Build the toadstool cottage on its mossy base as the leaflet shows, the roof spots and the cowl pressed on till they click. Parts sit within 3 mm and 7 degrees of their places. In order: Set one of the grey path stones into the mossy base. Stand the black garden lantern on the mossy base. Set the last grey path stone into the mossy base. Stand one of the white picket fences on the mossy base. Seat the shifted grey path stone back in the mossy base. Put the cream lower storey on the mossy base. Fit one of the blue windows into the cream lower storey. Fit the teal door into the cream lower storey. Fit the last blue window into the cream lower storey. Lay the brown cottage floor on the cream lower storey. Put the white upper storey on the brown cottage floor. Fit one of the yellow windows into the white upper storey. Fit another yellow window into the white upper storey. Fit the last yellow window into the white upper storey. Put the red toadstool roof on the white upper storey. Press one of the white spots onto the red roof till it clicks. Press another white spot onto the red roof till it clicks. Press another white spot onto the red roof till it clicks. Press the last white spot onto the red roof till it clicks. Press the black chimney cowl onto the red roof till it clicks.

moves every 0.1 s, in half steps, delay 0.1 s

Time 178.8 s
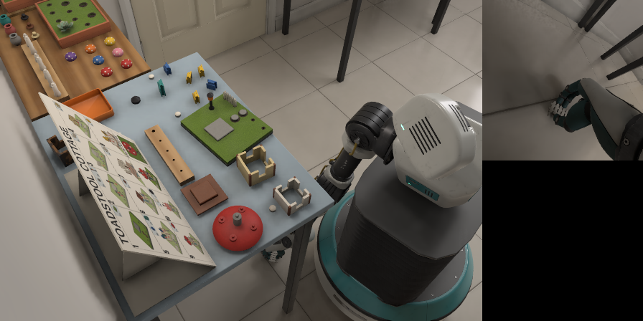C554 R524919435499600500402499518021t515527624i524564625m507562625r490540564l478539558e567793437

hold
R503494500r500500497l500500498
hold
Rr500501498l500501498
R500496500
hold
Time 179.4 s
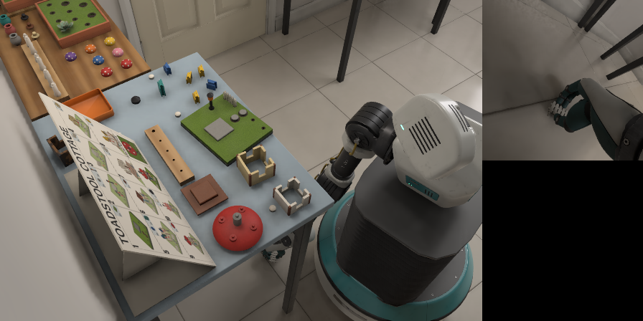C554 R524919435500600500402500518019t515528624i524563625m507562625r490540560l479540554e568793439

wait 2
Rt500506499i499498500m500498499
Rt500502500i499501500m500502499r500500502l500500502
Rt500497500i500505500m500507500r500500504
Rt500496500i500506500m500508500r500499504l501497504
Rt500495500i500506500m500507500l501498504
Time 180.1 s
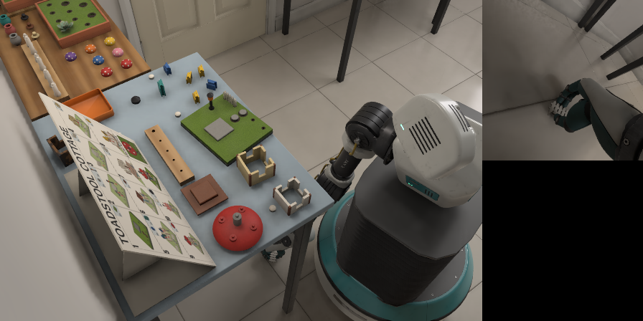C554 R524919435500600500402500518024t515527624i524566625m507566625r490541562l479541555e568793438

Ri500503500m500503500r499500502
Rr500500502
Rr500500502l500500501
Rl500500501
hold
Rt500501500
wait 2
R500496500
R500498500
R500500500
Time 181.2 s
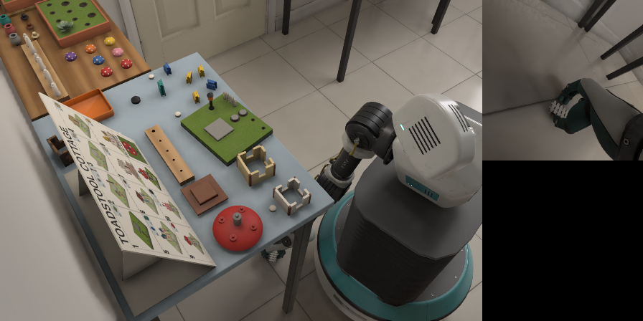C554 R524919435500600500402500518032t515524624i524571625m507570625r490540566l479539560e568793438

hold
R500496500i500501500
Rt501504500i500499500m500499500l500500499
Rt501508499i500497500m500497499r500500497l500500497
Rl501500497
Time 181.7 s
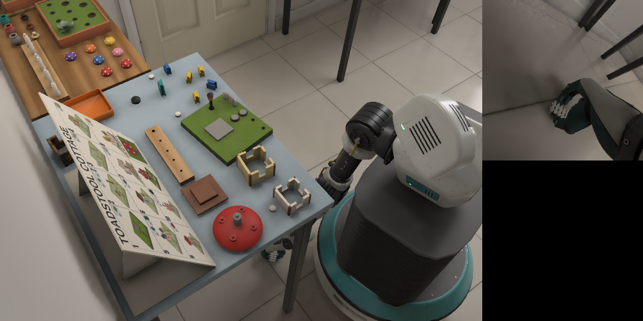C554 R524919435500600500402500518032t515523624i524570625m507570625r490540566l479539559e566793435

Rt501509499m500497500r500500497
Ri499496499r500500497l501501497
Rt500501500i500498500
Rt500496500i500500501m500501500r500501498
R504496499501500502500r499501500l500500501
